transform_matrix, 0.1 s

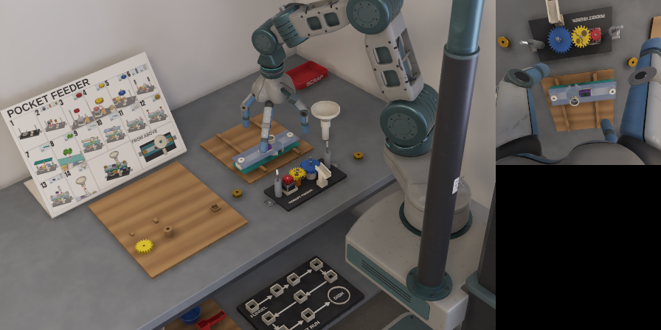R 547 56 134, 1 0 -100, 80 60 1, 138, tips 0 -78 158, 124 0 138, 0 79 158, -124 0 138. Base. Camera -590 934 1148, 65 -44 -62, -61 -79 -8
matrix: -0.596 0.803 0.009 0.547 0.803 0.596 -0.001 0.056 -0.006 0.007 -1.000 0.134; gripper: 0.138; thumb: 0.000 -0.078 0.158; index: 0.124 0.000 0.138; middle: 0.000 0.079 0.158; ring: -0.124 0.000 0.138
base: 0.000 0.000 0.000

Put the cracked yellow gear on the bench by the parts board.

matrix: -0.467 0.884 0.004 0.495 0.884 0.467 0.005 0.066 0.002 0.006 -1.000 0.135; gripper: 0.118; thumb: 0.000 -0.067 0.158; index: 0.123 0.000 0.139; middle: 0.000 0.067 0.158
